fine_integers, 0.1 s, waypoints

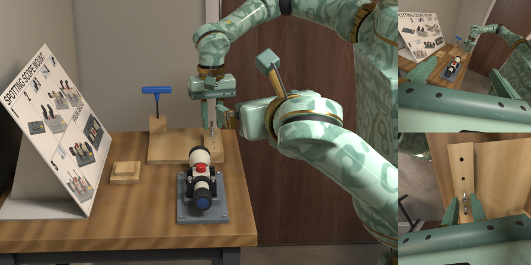R 441 -315 67, -1 0 -100, 99 14 -1, 24. L 396 285 327, 19 -96 -18, -97 -21 10, 110. Base. Camera 510 1241 666, -2 -93 -37, -100 3 -1
44126,-31474,6743,-20512,-23714,85,2442,39640,28492,32661,15439,-11346,11812,11000,0,0,0

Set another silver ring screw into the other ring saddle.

44159,-31528,6604,-20517,-23724,67,2442,39592,28479,32667,15452,-11355,11832,11000,-1,-2,-3
